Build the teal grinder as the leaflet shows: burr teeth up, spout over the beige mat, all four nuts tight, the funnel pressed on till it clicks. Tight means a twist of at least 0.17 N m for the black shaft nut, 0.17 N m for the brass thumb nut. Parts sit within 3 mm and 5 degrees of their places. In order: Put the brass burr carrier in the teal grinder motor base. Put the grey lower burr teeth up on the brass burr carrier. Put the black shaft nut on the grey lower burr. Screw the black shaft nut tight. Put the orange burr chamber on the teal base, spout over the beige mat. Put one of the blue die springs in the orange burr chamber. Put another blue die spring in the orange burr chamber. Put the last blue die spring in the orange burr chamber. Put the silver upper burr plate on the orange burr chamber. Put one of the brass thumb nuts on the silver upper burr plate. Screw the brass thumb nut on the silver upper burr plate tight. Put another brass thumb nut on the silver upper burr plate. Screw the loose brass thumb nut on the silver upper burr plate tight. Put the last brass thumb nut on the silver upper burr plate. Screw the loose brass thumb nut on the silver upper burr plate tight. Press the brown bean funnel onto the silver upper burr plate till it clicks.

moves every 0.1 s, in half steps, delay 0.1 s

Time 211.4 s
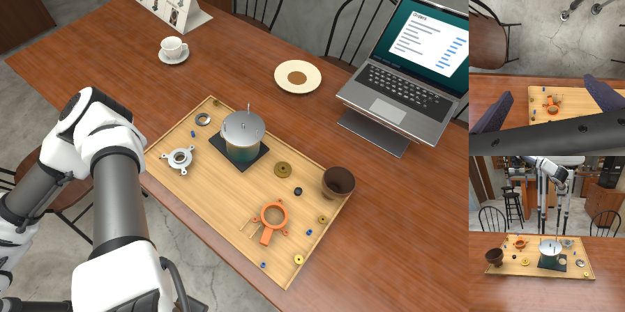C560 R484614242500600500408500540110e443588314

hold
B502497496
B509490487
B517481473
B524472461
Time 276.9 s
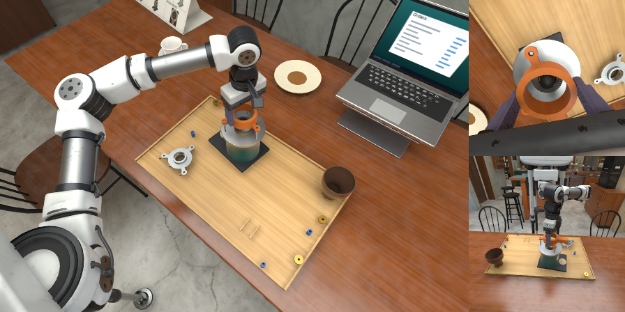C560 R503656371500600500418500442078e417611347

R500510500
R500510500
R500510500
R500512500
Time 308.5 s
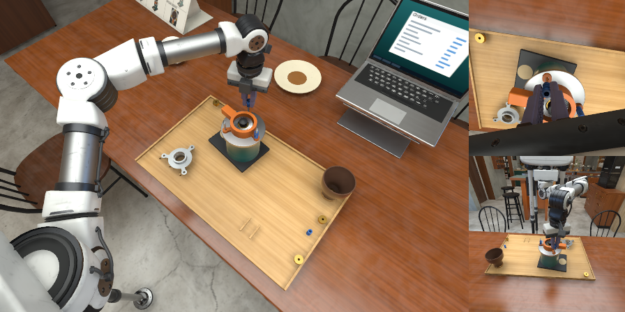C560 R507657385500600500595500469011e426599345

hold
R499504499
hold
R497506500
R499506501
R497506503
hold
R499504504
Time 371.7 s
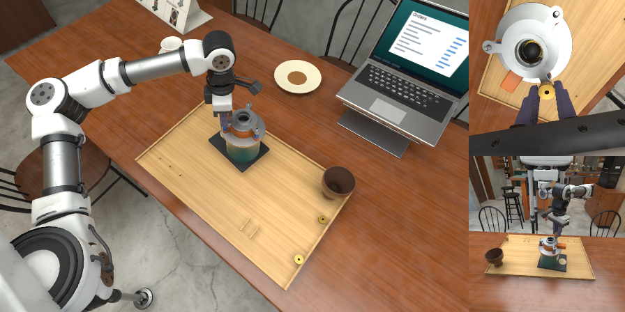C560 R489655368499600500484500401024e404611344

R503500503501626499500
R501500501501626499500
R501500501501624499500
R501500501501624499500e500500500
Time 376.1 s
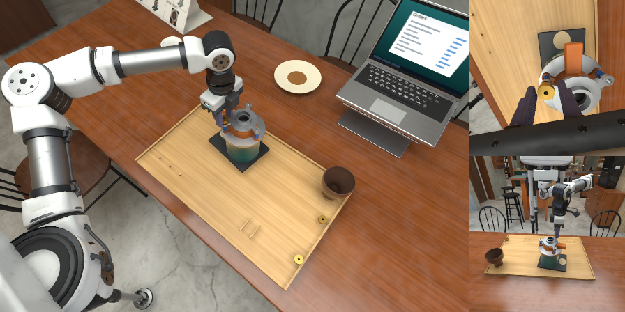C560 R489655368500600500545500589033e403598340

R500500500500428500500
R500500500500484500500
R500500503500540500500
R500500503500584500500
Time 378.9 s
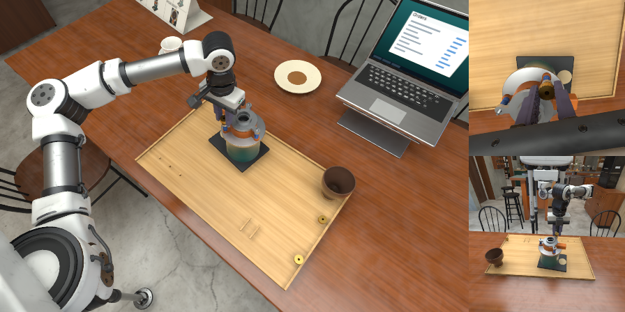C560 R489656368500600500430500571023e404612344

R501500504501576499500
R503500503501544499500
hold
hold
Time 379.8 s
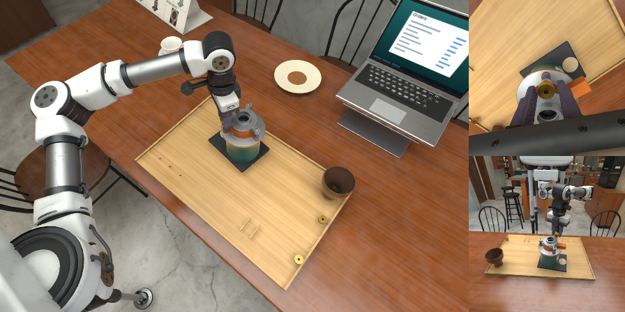C560 R489656368500600500454500589032e404613344

R500500500500412500500
R500500500500392500500
R499500501500380500500
R500500500500378500500
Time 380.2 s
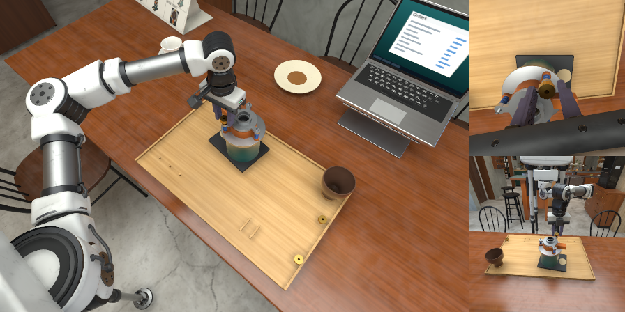C560 R489656368500600501406500535032e403609344

R500500500500378500500
R500500500499378499500
R500500500499378499500
R500500500500378500500
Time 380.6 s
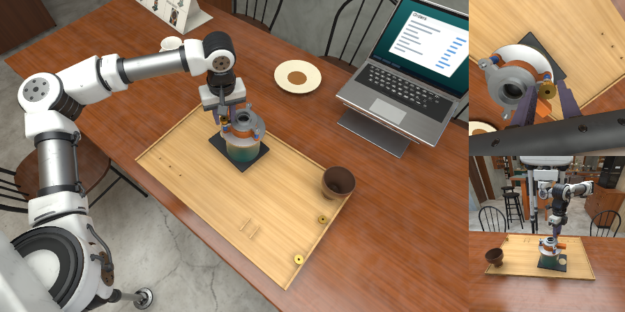C560 R489656368500600500413500451032e403605342

R500500500499378501500
R500498500500378500500
R500500500500378500500
R499500499500378500500
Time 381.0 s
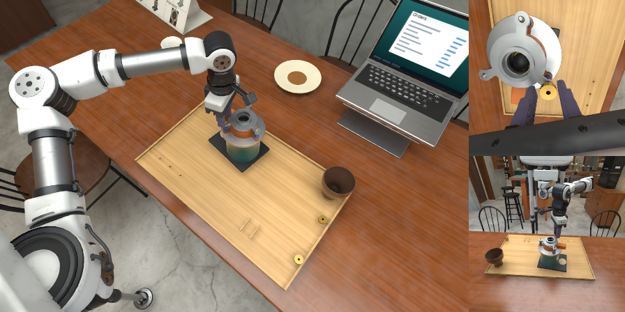C560 R489656368500600500482500402032e404599341

R499500499500378500500e500494497
R500500500500378500500
R500500500500378500500e501502501
R500498500500378500500e500506503
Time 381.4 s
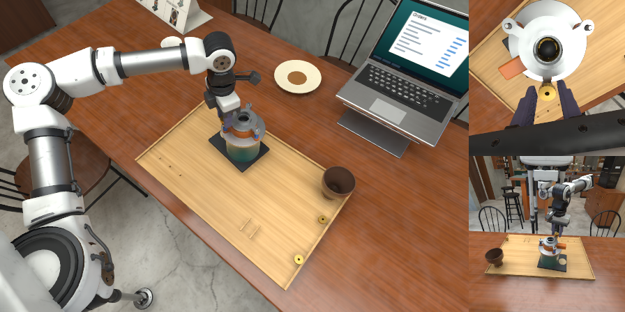C560 R489656368500600500565500424032e404597340

R500500500500378500500
R500500500500376500500e499504501
R500500500500376500500
R500502500500378500500e500500500
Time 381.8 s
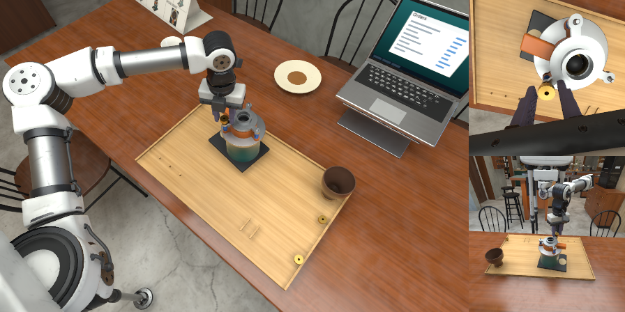C560 R489656368500600500600500502032e403597340

R500500500499378501500e501506501
R500500500499378501500
R500500500500378500500e501494499
R500498500501382501485e499504501
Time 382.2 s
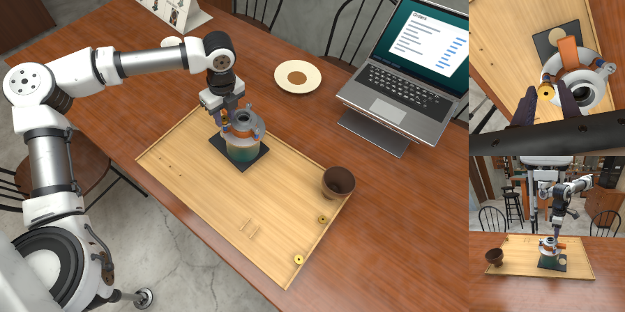C560 R489656368500600500563500578032e404596340

R500500500500400500500
R501500501500428500500
R500500500500484500500
R500500503500540500500
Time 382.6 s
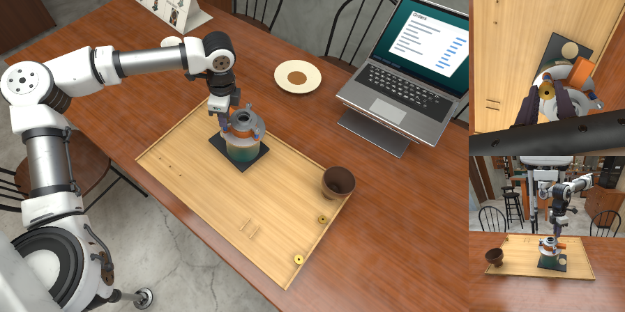C560 R489656368500600500519500598023e403596340

R500500503500584500500
R500500503500610500493
R500500503501622499504
R500500503501624499500
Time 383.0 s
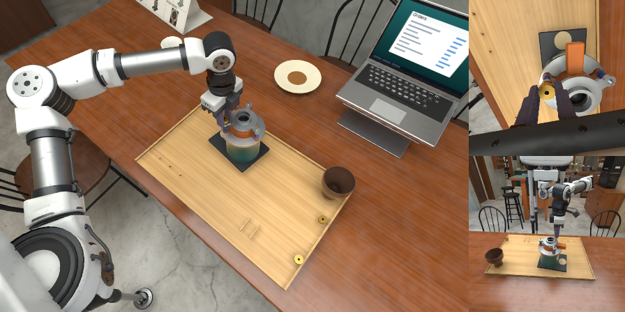C560 R489656368500600500578500563023e403601341

R500500503501624499500e500538511
R500500503499624499500
R500500503499626499500
R500500503501626499500
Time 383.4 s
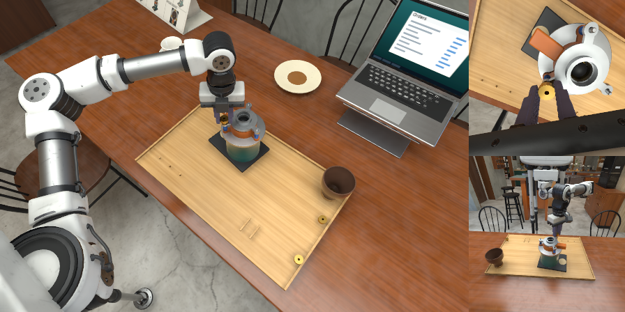C560 R489656368500600499598500480023e403607343

R500500503501624499500
R500500503501624499500
R500500503501624499500
R500500503499626499500
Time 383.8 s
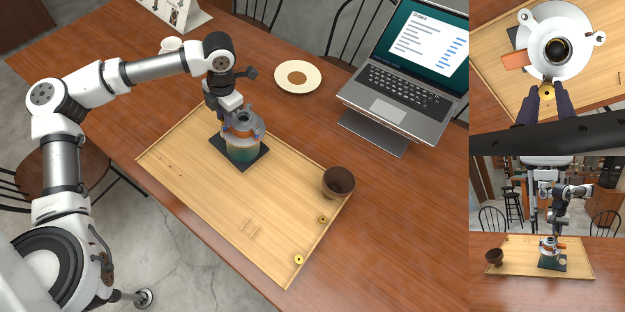C560 R489656368500600500548500412023e403611344

R501500501500626500500e503498500
R500500503500624500500e501490499
R500500503501624499500
R500500503500624497500
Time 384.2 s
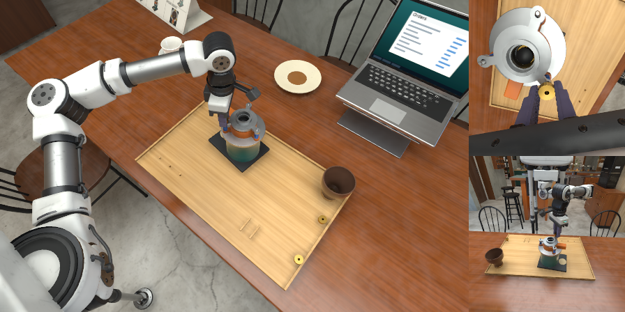C560 R489656368500600500463500407023e404612344

R501500501500624500500
R501500501500626500500e500486497
R501500501501626499500
R501500501501624499500
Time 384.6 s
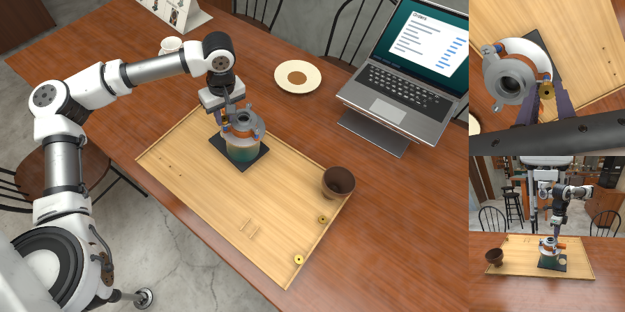C560 R489656368500600500404500470023e403612344

R501500501500624500500
R501500501500624500500e500498500
R501500501500622500500e500482497
R501500501500618497514
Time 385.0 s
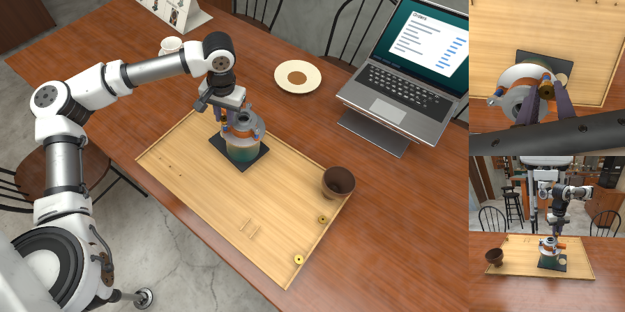C560 R489656368500600500417500555023e404612344

R501500501500600497509
R500500503500576500500
R500500503500544500500
hold
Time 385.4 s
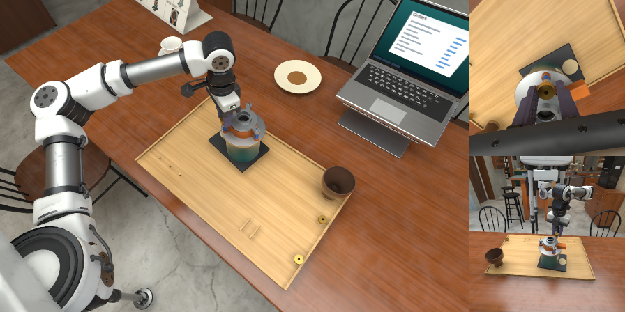C560 R489656368500600500459500591032e404613345

hold
hold
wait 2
R500500500500474500500
R500500500500444500500
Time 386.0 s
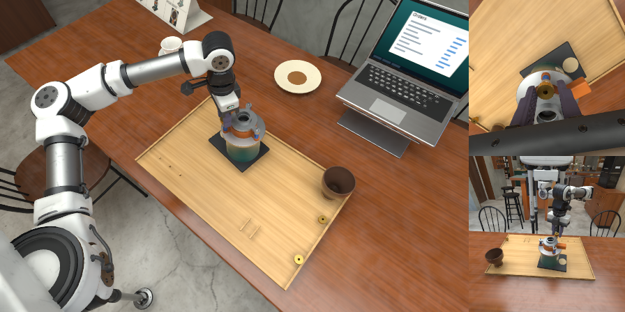C560 R489656368500600500458500591032e404613344

R500500500500414500500
R500500500500394500500
R500500500500382500500
R500500500499380501500
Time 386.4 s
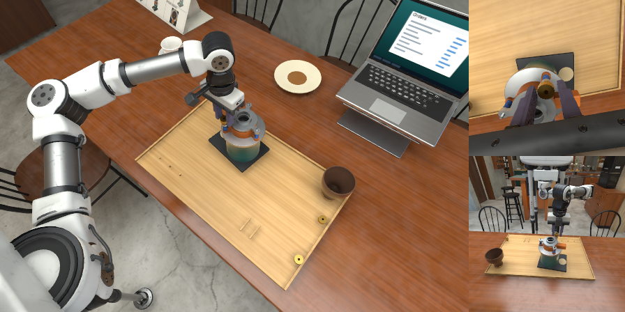C560 R489656368501600500412500547032e403610344

R500498500499380501500
R500500500500382500500
R499500499500382500500
R500500500500380500500
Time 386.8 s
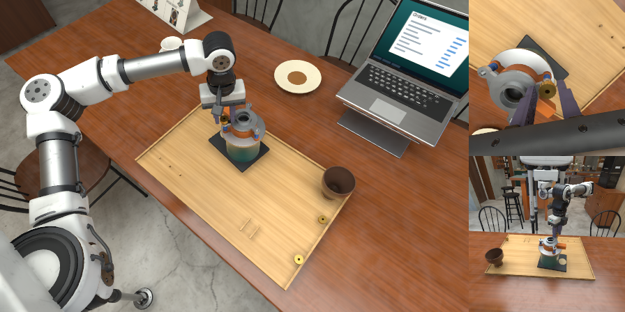C560 R489656368500600500407500464032e403605343

R500500500500380500500
R500500500500380500500
R500500500499380501500
R500500500500382500500
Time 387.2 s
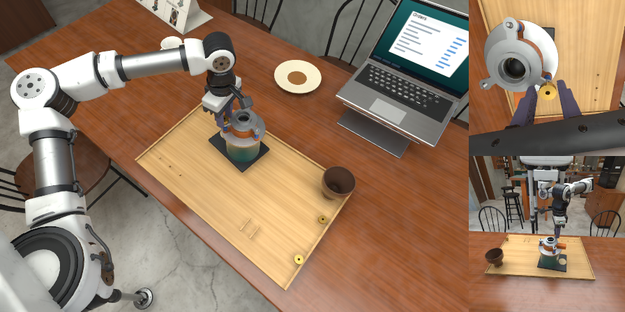C560 R489656368500600500467500406032e403599341

R500498500500382500500e501488496
R500498500500380500500e499498499
R500500500500380500500
R500500500500382500500e499504501
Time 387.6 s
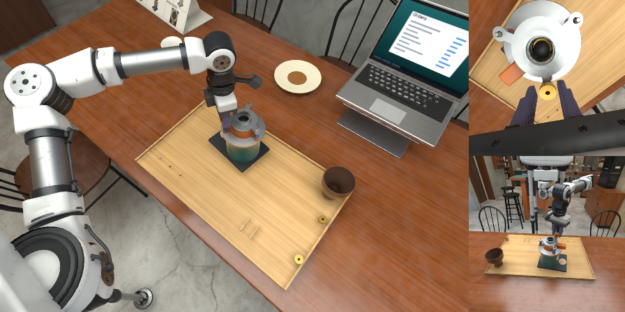C560 R489656368500600500550500413032e404597340

R500500500500382500500
R500502500500380500500e500498500
R500500500500380500500e501502501
R500500500499380501500
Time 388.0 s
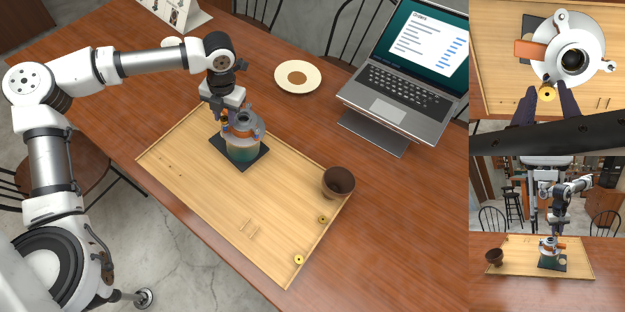C560 R489656368500600500598500481032e403597340

R500500500499380501500e501504501
R500498500500382500500e499506501
R500502500500382500500e500500500
R500500500500384500485e499504501
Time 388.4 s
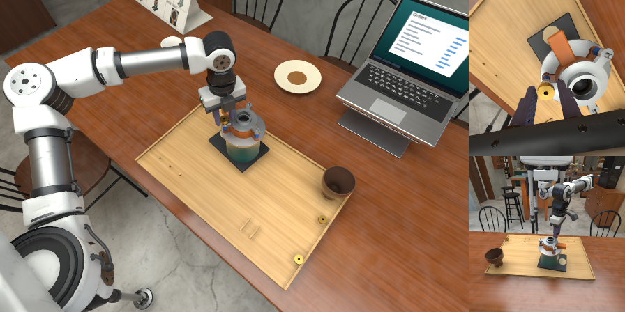C560 R489656368501600500579500562032e403597340

R500500500500402500500
R500500500499426501500e501496499
R500500500499458501500
hold
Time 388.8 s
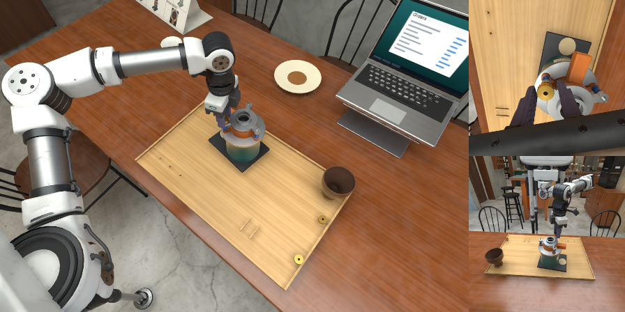C560 R489656368500600499526501596025e403597340

hold
hold
R500500503501500499492
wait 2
R501500501501528501500
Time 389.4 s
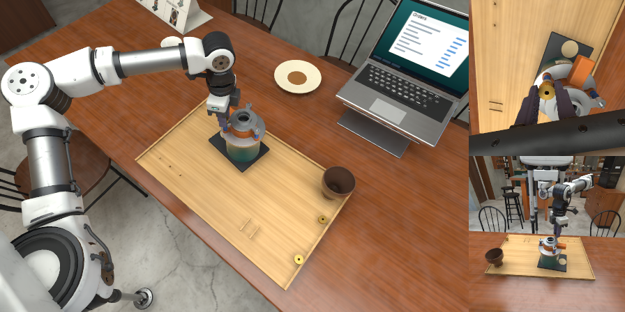C560 R489656368501600499523501597023e403597340

R501500501501558501500
R501500501501588499500
R500500503501608499500
R500500503501620499500
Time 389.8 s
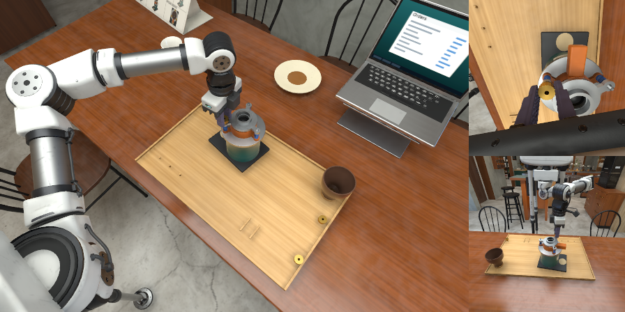C560 R489656368500600500571500570023e403600341

R500500503501620499500
R500500503500620497500
R500500503500622497500e500532508
R501500501500622497500
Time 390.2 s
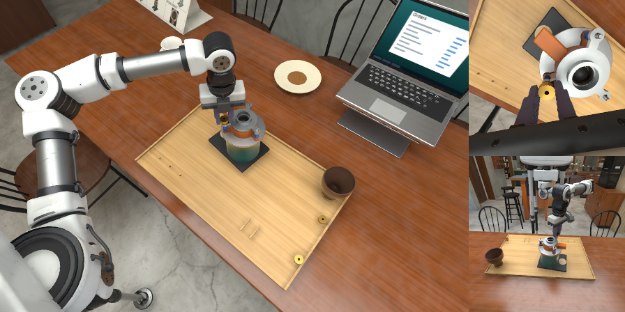C560 R489656368500600499600500492023e403606343

R501500501501620499500
R500500503501620499500
R500500503500620497500
R500500503499622499500
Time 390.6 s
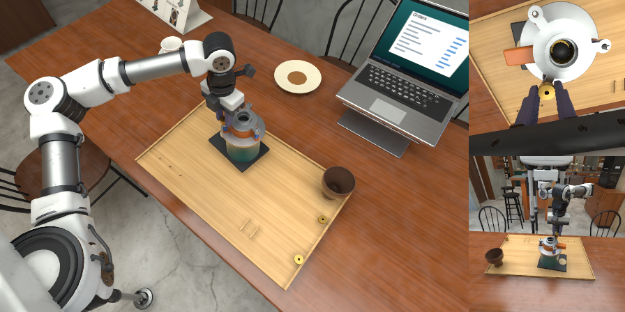C560 R489656368499600500559500419023e403610344

R501500501499622499500
R501500501499620499500e499494499
R501500501500620497500
R500500503501620499500
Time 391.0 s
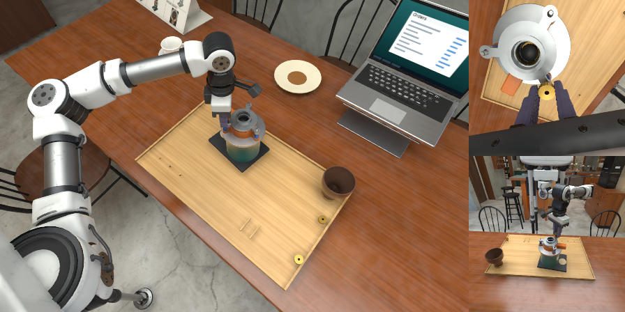C560 R489656368500600500478500403023e403611344

R500500503501620499500
R501500501500620500500
R501500501500620500500e500486497
R501500501501620499500
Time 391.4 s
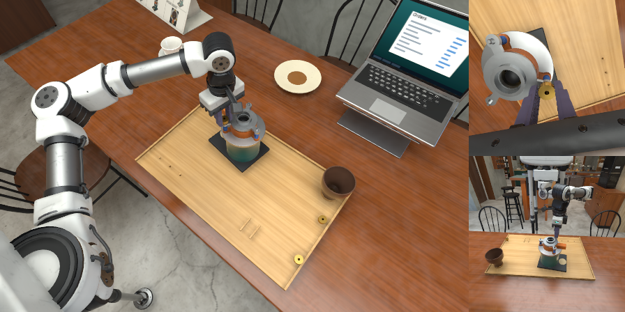C560 R489656368500600500412500453024e404613344

R500500500500490500500e501506501
Re503510503
R500500500499458501504
hold
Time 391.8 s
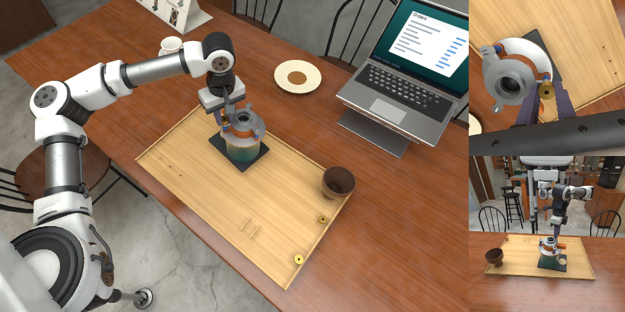C560 R489656368500600500414500449023e404613344

R501500499500500500500
R501500499500502500500
R501500499500512500500
R503500500499524499500
R503500500499534499500
